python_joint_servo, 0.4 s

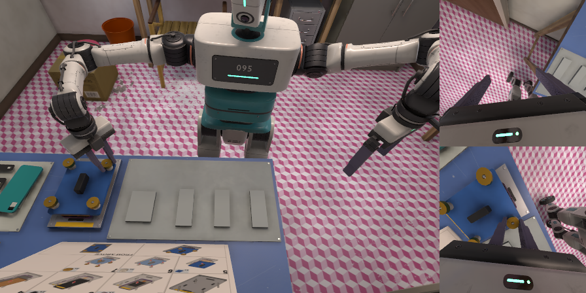R joints 82 77 -72 105 91 -100 150, 410 -419 70, 0 0 -100, -84 54 0, 32. L joints 147 62 -126 102 -63 101 -110, 398 354 216, 0 0 -100, 58 -81 0, 128. Torso joints 392. Base. Camera 797 -23 743, -60 -4 -80, -10 99 3
right.servo_j([1.428, 1.342, -1.258, 1.827, 1.586, -1.746, 2.624])
right.gripper.move(0.032)
left.servo_j([2.560, 1.076, -2.197, 1.781, -1.098, 1.760, -1.917])
left.gripper.move(0.128)
torso.move(0.392)
base.move(0.000, 0.000, 0.000)

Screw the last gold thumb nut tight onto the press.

right.servo_j([1.418, 1.339, -1.246, 1.821, 1.582, -1.750, 2.910])
right.gripper.move(0.029)
left.servo_j([2.560, 1.075, -2.197, 1.781, -1.097, 1.759, -1.916])
